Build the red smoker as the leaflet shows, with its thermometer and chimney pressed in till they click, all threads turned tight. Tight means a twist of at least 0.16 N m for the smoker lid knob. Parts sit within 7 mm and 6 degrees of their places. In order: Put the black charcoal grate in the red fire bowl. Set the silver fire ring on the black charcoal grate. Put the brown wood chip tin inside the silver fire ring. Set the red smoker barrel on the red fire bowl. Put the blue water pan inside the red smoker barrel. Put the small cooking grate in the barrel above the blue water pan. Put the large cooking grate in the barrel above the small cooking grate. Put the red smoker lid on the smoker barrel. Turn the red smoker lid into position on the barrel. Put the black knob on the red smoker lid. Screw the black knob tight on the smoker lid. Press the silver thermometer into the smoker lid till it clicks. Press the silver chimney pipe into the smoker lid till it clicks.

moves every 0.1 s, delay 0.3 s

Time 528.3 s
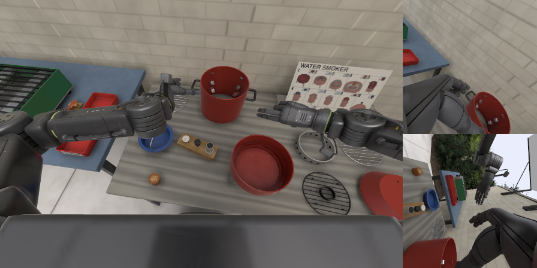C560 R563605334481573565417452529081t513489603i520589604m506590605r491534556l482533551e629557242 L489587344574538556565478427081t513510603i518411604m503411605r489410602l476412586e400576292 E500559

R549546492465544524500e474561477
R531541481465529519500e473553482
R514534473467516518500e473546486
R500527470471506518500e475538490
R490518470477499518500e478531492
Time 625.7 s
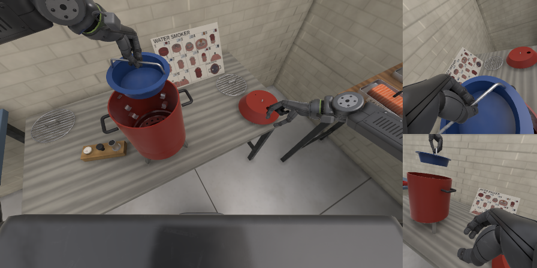C560 R565619336445582483444479580025t513520604i520558606m506558605r491534556l482533550e623572256 L456571349511599490475493403000t513465604i517457605m503459604r490461602l476456591e387531282 E500559

B517460547
B520452556
B522446563
B524443568
B526440571
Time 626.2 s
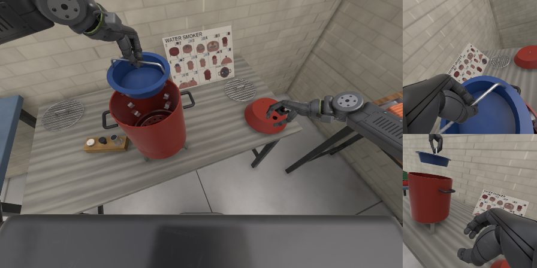C560 R565619336445582483444479580025t513520604i520558606m506558605r491534556l482533550e622572254 L456571349511599490475493403000t513465604i517457605m503459604r490461602l476456591e386531284 E500559

B527439573
B527439573
B526441570
B524444566
B522448561
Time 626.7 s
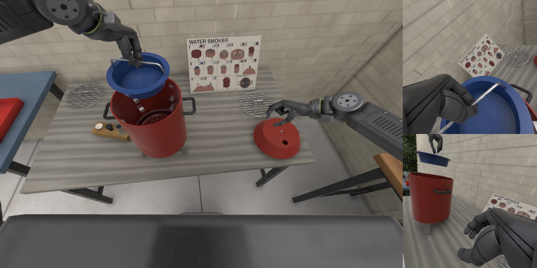C560 R565619336445582483444479580025t513520604i520558606m506558605r491534556l482533550e621572252 L456571349511599490475493403000t513465604i517457605m503459604r490461602l476456591e385531285 E500559

B519454555
B516461546
B512470536
Lt500489496i500511495r500501500l501499501 B508479525
B504488514
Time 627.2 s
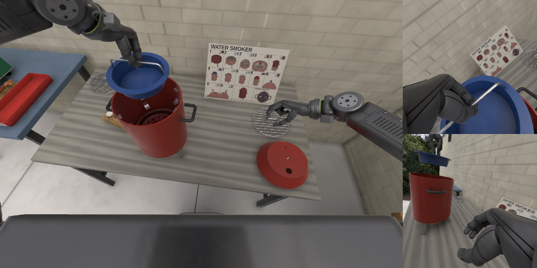C560 R564619336445582483444479580025t513520604i520558606m506558605r491534556l482533550e621572253 L456571349511599490475493403000t513465604i517457605m503459604r490461602l476456591e385531283 E500559

hold
Li498507497r501503499l500501500
hold
L500499500
hold
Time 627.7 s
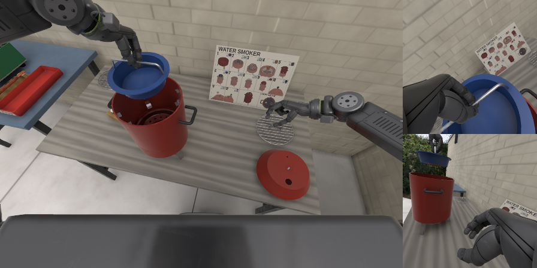C560 R565619336445582483444479580025t513520604i520558606m506558605r491534556l482533550e623572256 L456571349511599490475493403000t513466604i519458605m503459604r489460602l477454592e387531282 E500559

Li499509497l500501500
hold
hold
hold
Lt501487496m500502500l501501499
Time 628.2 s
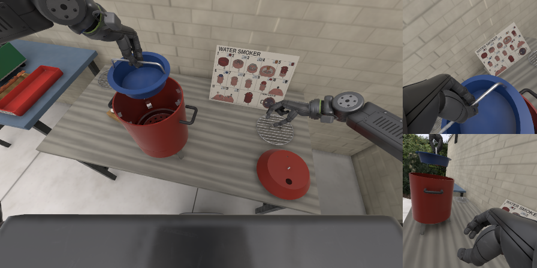C560 R565619336445582483444479580025t513520604i520558606m506558605r491534556l482533550e623572256 L456571349511599490475493403000t513465604i519457606m503459604r490461602l477455592e387531282 E500559

hold
hold
Lt501486495i497511496l500499500
L499502499500501500500
L497508499498504500500
